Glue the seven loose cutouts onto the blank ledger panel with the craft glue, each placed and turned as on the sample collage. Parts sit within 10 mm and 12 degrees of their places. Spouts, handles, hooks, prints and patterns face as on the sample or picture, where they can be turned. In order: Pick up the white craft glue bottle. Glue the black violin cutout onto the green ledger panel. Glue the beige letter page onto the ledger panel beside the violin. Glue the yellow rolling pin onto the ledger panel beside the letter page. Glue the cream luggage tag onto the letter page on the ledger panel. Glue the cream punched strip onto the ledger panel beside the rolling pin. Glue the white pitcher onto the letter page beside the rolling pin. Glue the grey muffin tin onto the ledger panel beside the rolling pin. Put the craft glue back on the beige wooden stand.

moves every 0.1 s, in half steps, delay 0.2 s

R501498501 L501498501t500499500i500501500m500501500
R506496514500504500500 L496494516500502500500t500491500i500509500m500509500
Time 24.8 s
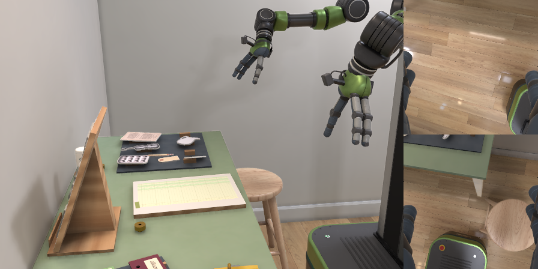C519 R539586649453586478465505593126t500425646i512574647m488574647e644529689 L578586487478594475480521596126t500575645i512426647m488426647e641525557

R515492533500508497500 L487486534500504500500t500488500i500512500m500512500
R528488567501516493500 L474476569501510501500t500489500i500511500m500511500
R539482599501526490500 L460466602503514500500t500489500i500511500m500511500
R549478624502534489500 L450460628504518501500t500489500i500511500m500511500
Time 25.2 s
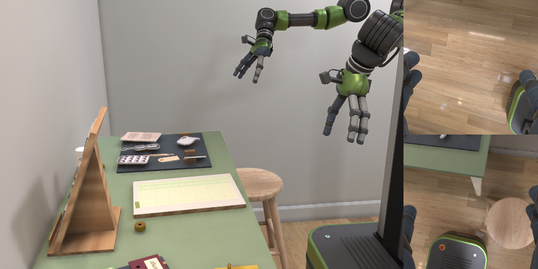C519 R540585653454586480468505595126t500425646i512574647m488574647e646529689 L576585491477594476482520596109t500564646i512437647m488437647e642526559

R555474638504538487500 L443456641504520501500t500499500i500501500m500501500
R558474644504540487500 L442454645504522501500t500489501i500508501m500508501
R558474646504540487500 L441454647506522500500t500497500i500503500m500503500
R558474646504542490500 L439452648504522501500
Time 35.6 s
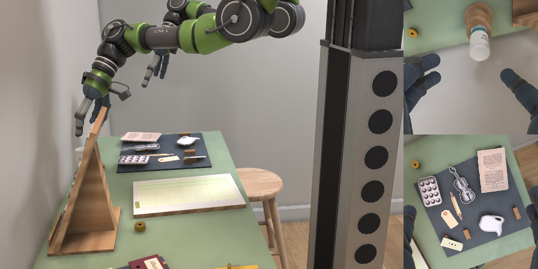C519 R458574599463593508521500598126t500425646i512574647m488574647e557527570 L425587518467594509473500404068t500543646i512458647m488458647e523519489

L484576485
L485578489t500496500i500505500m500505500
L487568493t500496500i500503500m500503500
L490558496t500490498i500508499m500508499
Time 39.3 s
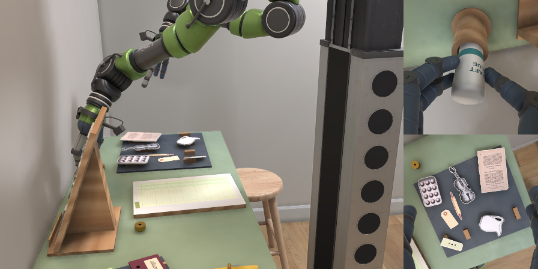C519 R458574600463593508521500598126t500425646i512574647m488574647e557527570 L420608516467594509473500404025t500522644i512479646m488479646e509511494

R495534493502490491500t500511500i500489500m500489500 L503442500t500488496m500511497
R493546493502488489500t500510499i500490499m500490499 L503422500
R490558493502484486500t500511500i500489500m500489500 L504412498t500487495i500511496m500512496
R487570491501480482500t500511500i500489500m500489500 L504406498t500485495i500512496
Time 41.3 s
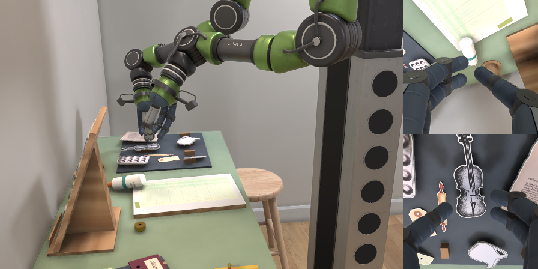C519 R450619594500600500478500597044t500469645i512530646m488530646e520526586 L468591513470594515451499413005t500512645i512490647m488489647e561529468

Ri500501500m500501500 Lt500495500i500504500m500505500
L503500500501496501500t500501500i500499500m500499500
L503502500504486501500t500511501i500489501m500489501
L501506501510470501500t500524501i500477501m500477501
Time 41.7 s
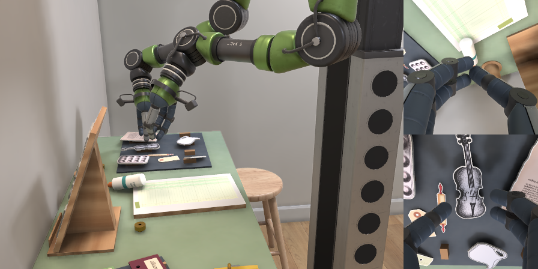C519 R450619594500600500478500598044t500469645i512530647m488530647e520526586 L468591513470594515452499412000t500507645i512495647m488494647e561529467

L497512503517452499500t500527500i500474500m500473500
L497516506524436500500t500520499i500478499m500479499
L497518506530426500500t500511499
L497518506533420500500
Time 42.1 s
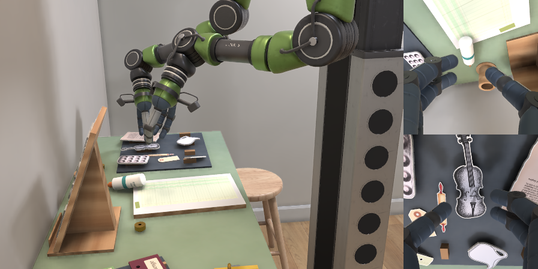C519 R450619594500600500478500598044t500469645i512530647m488530647e520526586 L467593514466593516473506404045t500533646i512470647m488469647e559529469

L497520506534418499500
L497520506537418499500
L496520504537420499500
L496520504540420498500
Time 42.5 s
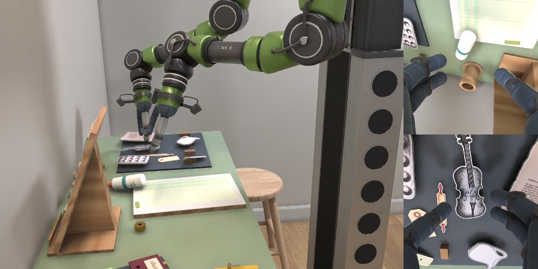C519 R450619595500600500478500598044t500469645i512530647m488530647e520526586 L466596515460590516511522403055t500537646i512464647m488464646e556529471

L497518506541422500500
L499520504544422500500
L497520506545422498500
L499520504547424500500
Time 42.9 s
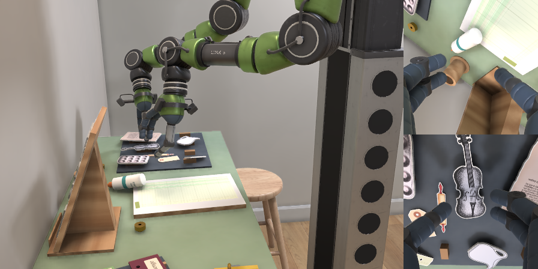C519 R450619595500600500478500598044t500469645i512530647m488530647e520526586 L465599516453587516550542424055t500537646i512464647m488464646e554529473

L497520506548424498500
L497520506550426499500
L496520504551426498500
L497520506552428499500
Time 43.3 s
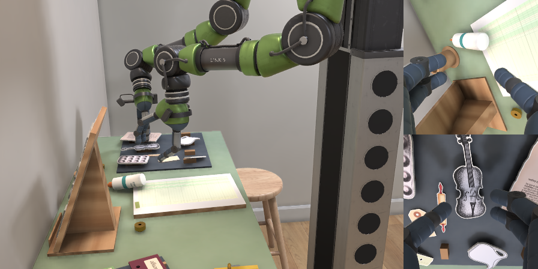C519 R450619594500600500478500598044t500469645i512530647m488530647e520526586 L464603517446582517575556465055t500537646i512464647m488464646e554529472

L497520506554430498500
L497520506555430499500
L497520506557432501500
L499520504558432499500
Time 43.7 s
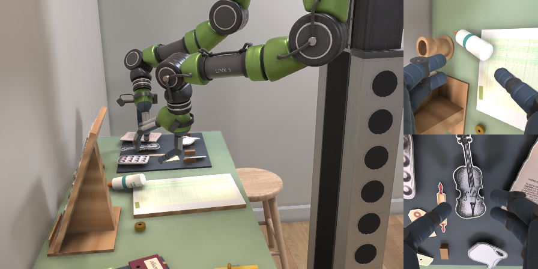C519 R450619594500600500478500598044t500469645i512530647m488530647e520526586 L463606519439578517579558520055t500537646i512464647m488464646e558529469

L497520506559434501500
L496520504561434499500
L497520506562436500500
L497520506562438500500
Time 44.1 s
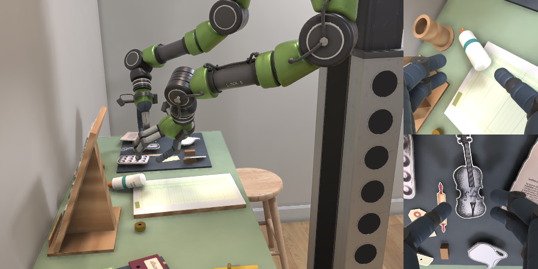C519 R450619594500600500478500598044t500469645i512530647m488530647e520526586 L462609520434573517566546560055t500537646i512464647m488464646e561529468

L496520504562440500500
L497518503558446499500
L499516499550456499500
L500510497535468500500
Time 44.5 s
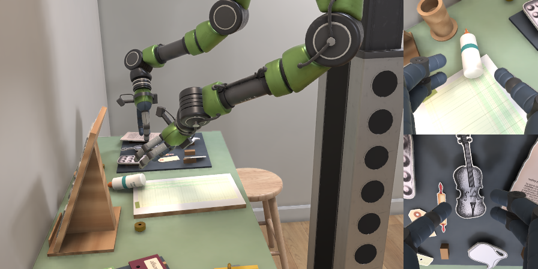C519 R450619594500600500478500598044t500469645i512530647m488530647e520526586 L461613521428567518539519590055t500537646i512464647m488464646e564529467

L500506497521480501500
hold
hold
hold
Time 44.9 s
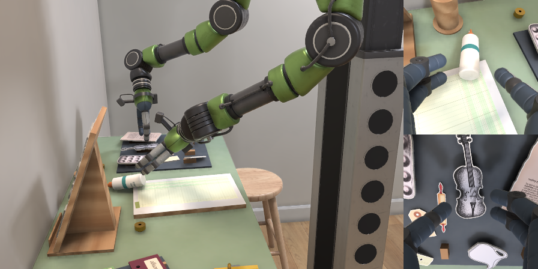C519 R450619594500600500478500598044t500469645i512530647m488530647e520526586 L461614521425564517523501597055t500537646i512464647m488464646e564529467

hold
L492518503t500498500i500502500m500502500
L479540505499498499500
L466554507t500492498i500506499m500506499
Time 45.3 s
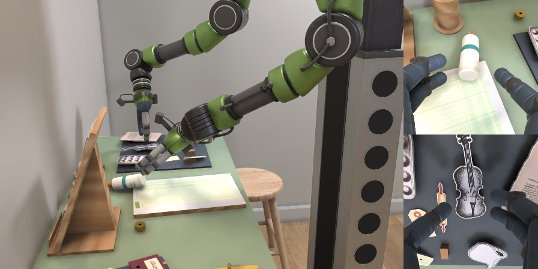C519 R450619594500600500478500598044t500469645i512530647m488530647e520526586 L461615521425564517522500598055t500537646i512464647m488464646e564529467

L459556509t500498500i500502500m500501500
L461550507t500492499i500506499m500506499
L466542507t500501501i500500501m500500501
L477526504
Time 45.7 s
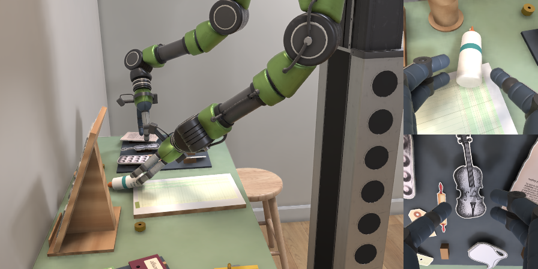C519 R450619594500600500478500598044t500469645i512530647m488530647e520526586 L455624523425564516521500598046t500532645i512468646m488468646e551529472

hold
L497504500
hold
hold
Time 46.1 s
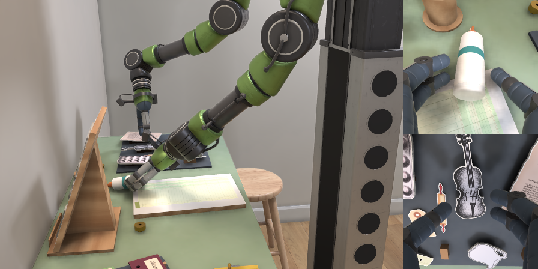C519 R450619595500600500478500598044t500469645i512530647m488530647e520526586 L451627523425564516521500598047t500532646i512468647m488468647e544528475

hold
Lt500495500i500506500m500506500
hold
Lt500495500i500506500m500506500
Lt500495500i500506500m500506500
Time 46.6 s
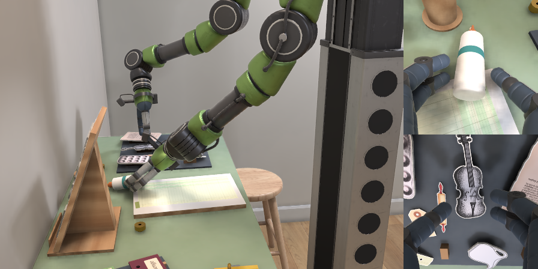C519 R450619594500600500478500598044t500469645i512530647m488530647e520526586 L451628523425565516521500598046t500532646i512468647m488469647e543528475

Lt500495500i500506500m500506500
Lt500495500i500506500m500506500
Lt500495500i500506500m500506500
Lt500499500i500507500m500501500
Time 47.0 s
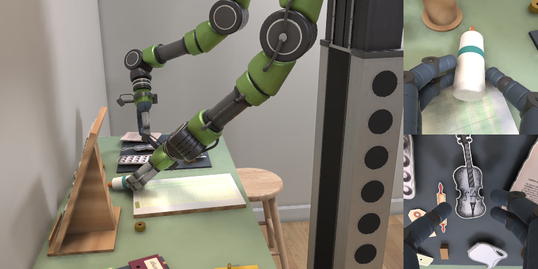C519 R450619594500600500478500598044t500469645i512530647m488530647e520526586 L451628523425565516521500598032t500525646i512476647m488476647e543528475

Lt500496499i500504499m500504499
Lt500489496i500507497m500508497
Lt500484494i500510495m500512496
Lt500487496i500509497m500510497
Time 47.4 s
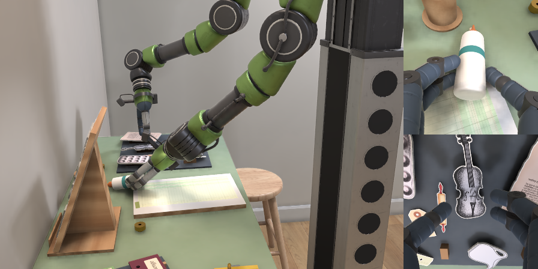C519 R450619594500600500478500598044t500469645i512530647m488530647e520526586 L451628523425564516521500598027t500524646i512480648m488479647e543528475

Lt500489496i500509497
Lm500510497
hold
hold
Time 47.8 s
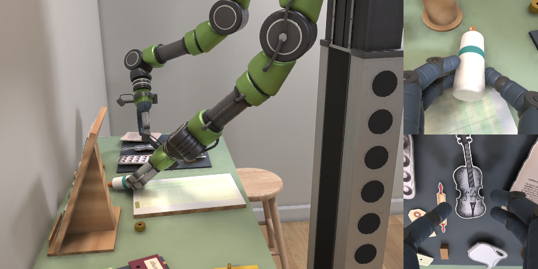C519 R450619594500600500478500598044t500469645i512530647m488530647e520526586 L451628523425565516521500598025t500522645i512480647m488479647e543528475

Lt500488496i500510496m500511496
hold
L503498500t500487496
Li500510497
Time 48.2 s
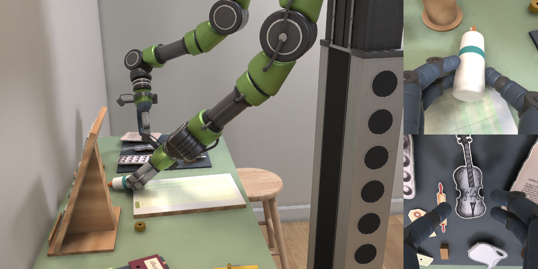C519 R450619594500600500478500598044t500469645i512530647m488530647e520526586 L451628523425565516521500598025t500522645i512480647m488479647e543528475

hold
Lt500486496i500511497
Lm500512496
Lt500486495
Li500512496m500513496
R501500499 L503486500t500485495
R501502499500498500500 L503466500
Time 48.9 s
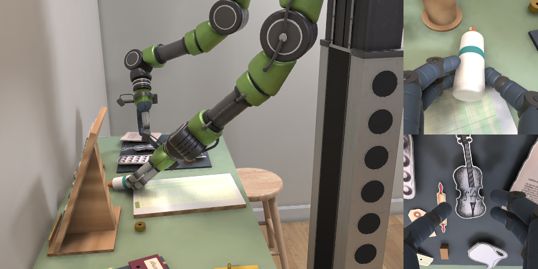C519 R450619594500600500478500598044t500469645i512530647m488530647e520526586 L452628524425565516521500598025t500522645i512480647m488479647e543528475

R501502499 L507444498494506500500i500513496
L515426495483518501500
L522420491469530501500
L531428485456540503500
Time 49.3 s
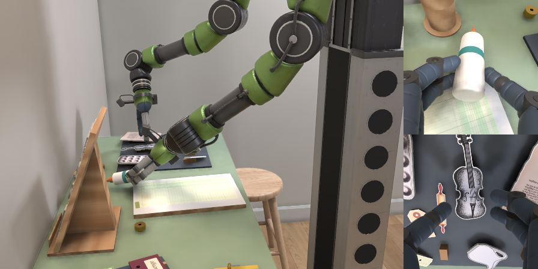C519 R450620594500600500477500597044t500469645i512530647m488530647e520526586 L452621524426565517525503597025t500522645i512480647m488479647e551529472

L536438482448548503500
L539444479442552504500
L539448479442556504500
L539448479442556504500
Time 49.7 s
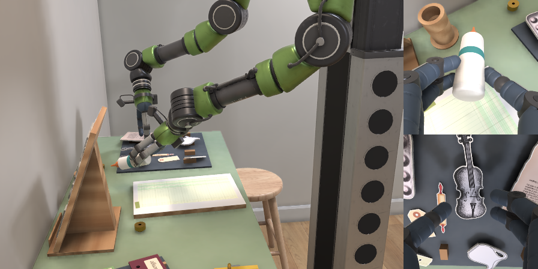C519 R450620594500600500477500597044t500469645i512530647m488530647e519526586 L458610522429568518547527584025t500522645i512480647m488479647e561529468

L539448479444558505500
L540450480445560504500
L542454481445562504500
L543460483445566504500
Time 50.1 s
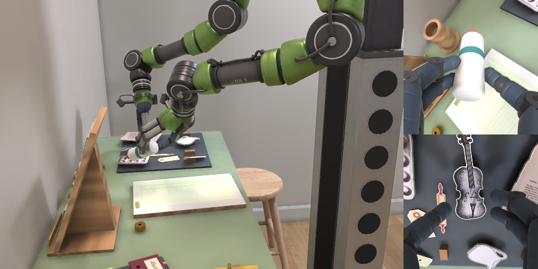C519 R450620594500600500477500597044t500469645i512530647m488530647e519526586 L463603519433572518567548557025t500522645i512480647m488479647e564529467

L543464483444568505500
L546470483444570505500
L546474483446570505500
L546478483446572505500
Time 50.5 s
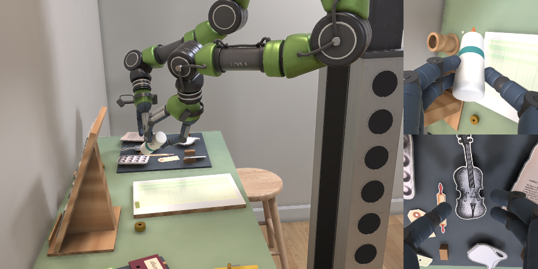C519 R450620594500600500477500597044t500469645i512530647m488530647e519526586 L471596516438576519578562506025t500522645i512480647m488479647e567529465

L543482483448572506500
L545486481449574505500
L545490481451574506500
L545492481451576506500
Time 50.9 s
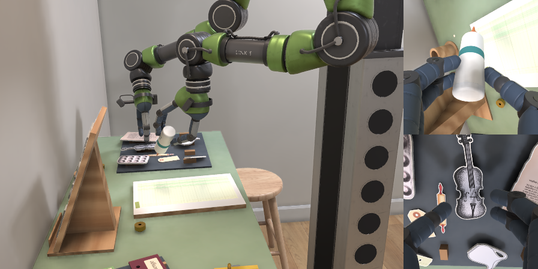C519 R450620594500600500477500597044t500469645i512530647m488530647e519526586 L477593514443580520571560463025t500522645i512480647m488479647e568528463

L546496483454576506500
L546498483454576506500
L546498483455578507500
L545500481458578507500
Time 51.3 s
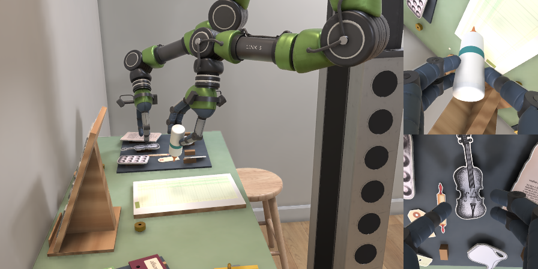C519 R450620594500600500477500597044t500469645i512530647m488530647e519526586 L484592511449584521544546423025t500522645i512480647m488479647e571528460

L545500481459580509500
L545500481461580507500
L545502481462580509500
L545504481464578510500
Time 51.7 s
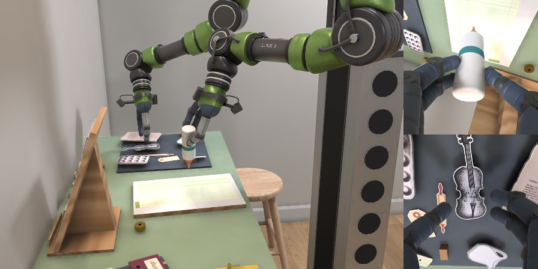C519 R450620594500600500477500597044t500469645i512530647m488530647e519526586 L491592508455587522504526404025t500522645i512480647m488479647e575526453

L542516484468572508500
L535536486475560507500
L525554491482544505500
L515562495
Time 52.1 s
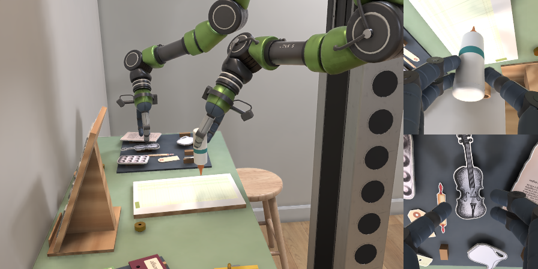C519 R450620594500600500477500597044t500469645i512530647m488530647e519526586 L498594506461589522462506408025t500522645i512480647m488479647e579524445

L508552497
L504532498
hold
hold
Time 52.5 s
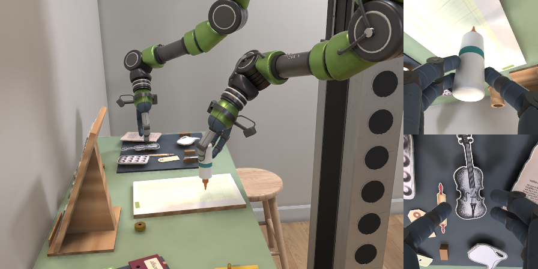C519 R450620594500600500477500597044t500469645i512530647m488530647e519526586 L500603505463590523448500414025t500522645i512480647m488479647e579523443

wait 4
R503498500
hold
hold
hold
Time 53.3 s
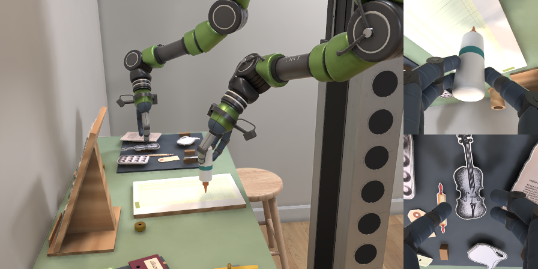C519 R450620594500600500477500597044t500469645i512530647m488530647e519526586 L500604505463590523449500414025t500522645i512480647m488479647e579523443

R503514497 L503512506500502500500
R503530497 L500524511500504500500
R501540499 L498524520500506500500
R500536500 L497516527500508500500
R501524501 L497506530500510500500
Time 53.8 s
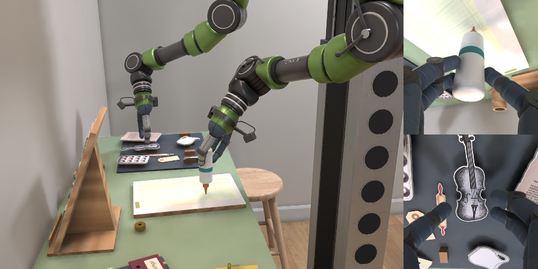C519 R450624594500600500477500597044t500469645i512530647m488530647e517525587 L500607506463590523447500415025t500522645i512480647m488479647e577524444

R503512500 L497502533500510500500
L496498534500510500500
L498494531500510500500
L508484521500508500500
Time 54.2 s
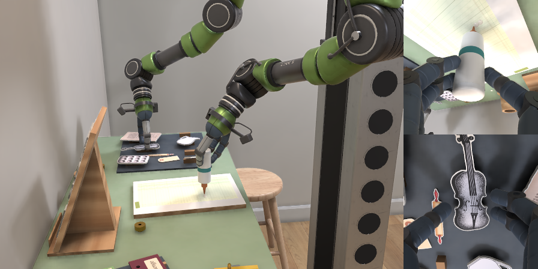C519 R450627594500600500477500597044t500469645i512530647m488530647e515525588 L499608511464590525443500418025t500522645i512480647m488479647e575525446

L523474505500508500500
L549478480
L570486456
L573494450501502501500
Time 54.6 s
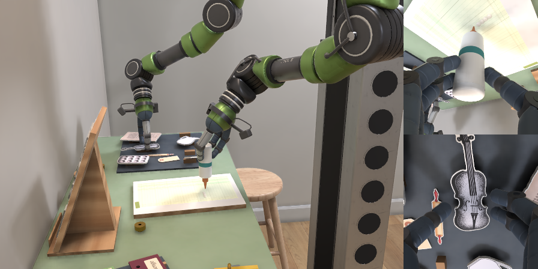C519 R450627594500600500477500597044t500469645i512530647m488530647e515525588 L502605513466590526439500421025t500522645i512480647m488479647e575524444

L562496457
L540498472500502500500
hold
L508500494
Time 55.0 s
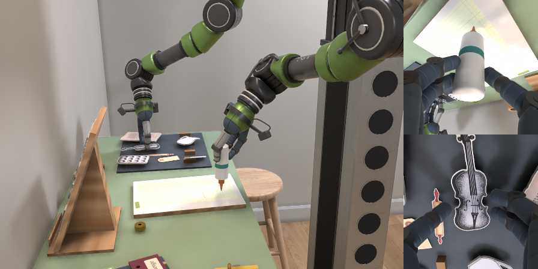C519 R450627594500600500477500597044t500469645i512530647m488530647e515525588 L512604506465590527438500421025t500522645i512480647m488479647e576520433

hold
hold
hold
Li500513495m500514495
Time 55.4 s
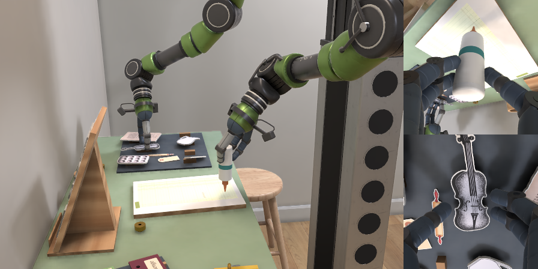C519 R450627594500600500477500597044t500469645i512530647m488530647e515524588 L513604505466590527438500421025t500522645i512480647m488479647e576520432

Rt500504500i500496500m500496500 L501500501
Ri500495500m500495500 L502512507500502500500
Rt500505500i500495500m500495500 L499522516500504500500
Rt500504500i500495500m500495500 L497522524500506500500
Rt500504500i500495500m500495500 L497514530500508500500
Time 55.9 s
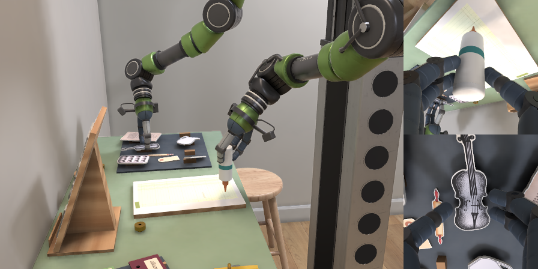C519 R450627594500600500477500597038t500472645i512527647m488527647e515525588 L513605506466590527438500422024t500522645i512481646m488479646e575521433

Rt500504500i500495500m500495500 L496506534500510500500
Rt500504500i500495500m500495500 L496500534500510500500
Rt500504500i500495500m500495500 L496496534500512500500
Rt500504500i500495500m500495500 L497490538501512501500
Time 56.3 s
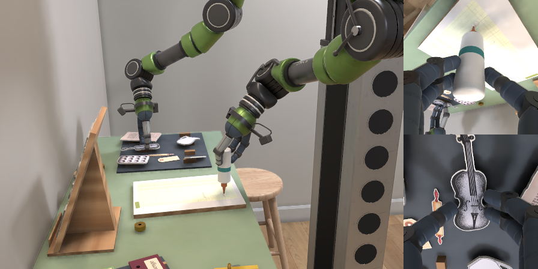C519 R450627594500600500477500597028t500477645i512522647m488522647e515525588 L512608511467590528434500425024t500522645i512481646m488479646e573522437

Rt500499500i500495500m500495500 L498482550501514501500
Rt500501500i500499500m500499500 L498476564500518500500
R501500499499500499500t500507498i500495498m500495498 L498480585500522500500
Rt500514495i500491496m500491496 L498490596500524500500
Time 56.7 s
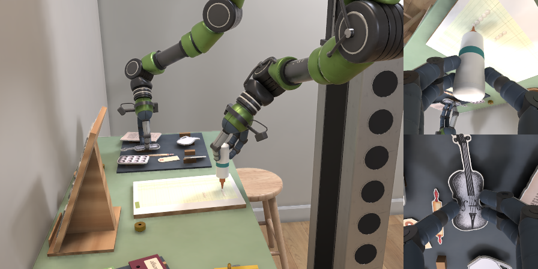C519 R450627594500600500477500597024t500477646i512518647m488518647e515525588 L511606518469590531429500429024t500522645i512481646m488479646e571524440

Rt500518493i500488495m500487495 L495508579500518500500
L486520550500508500500
L477520522500500500500
R503500500 L472512507500494500500
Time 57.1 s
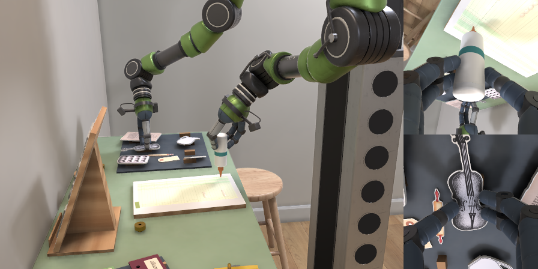C519 R450627594500600500477500597023t500478645i512518647m488519647e515524588 L510605531473590534422500438024t500522645i512481646m488479646e567526448

L467506500500492500500
L466500498500490500500
L467492497500490500500
L463482496501488501500
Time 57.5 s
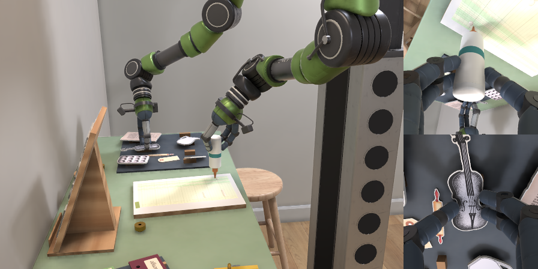C519 R450627594500600500477500597023t500478645i512518647m488519647e515524588 L506608533472590533423500436024t500522645i512481646m488479646e566527451

L447478486501484501500
L431480477500478500500
L428486472500476500500
L435492473499478501500
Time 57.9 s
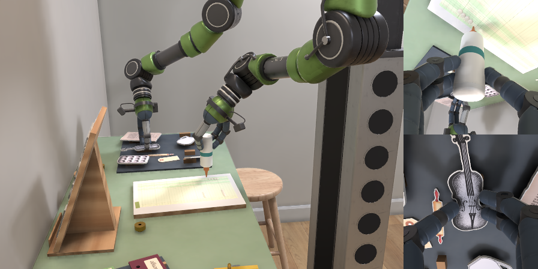C519 R450627594500600500477500597023t500478645i512518647m488519647e515524588 L498605532470590532428500430024t500522645i512481646m488479646e567528455

L457496479
L478498488499492501500
hold
hold
